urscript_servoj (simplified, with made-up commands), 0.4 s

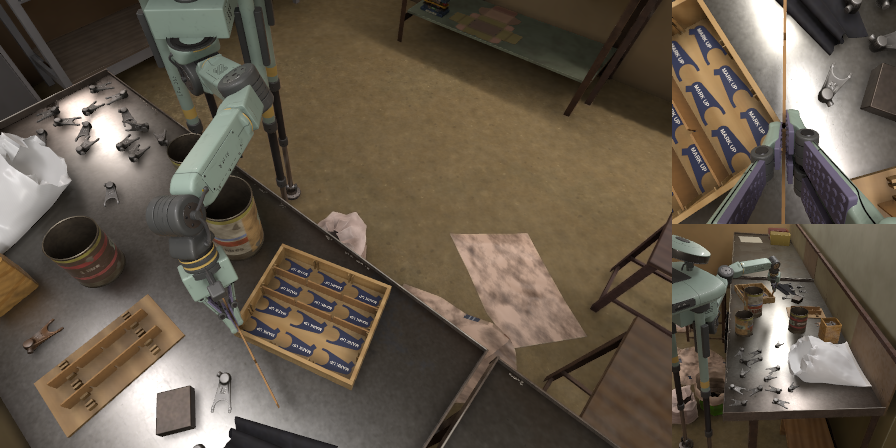R joints -38 113 103 57 83 75 -50, 953 164 108, 37 22 -90, 52 -85 1, 2. Torso joints 608. Base. Camera 1240 362 840, -57 1 -82, 3 100 -1
servoj([-0.6702, 1.9726, 1.7985, 0.9911, 1.4411, 1.3129, -0.8678])
rq_move(250)
set_torso([0.608])
set_base([0.000, 0.000, 0.0000])

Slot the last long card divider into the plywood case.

servoj([-0.6132, 1.9515, 1.9151, 0.8195, 1.4875, 1.4357, -1.2289])
rq_move(255)
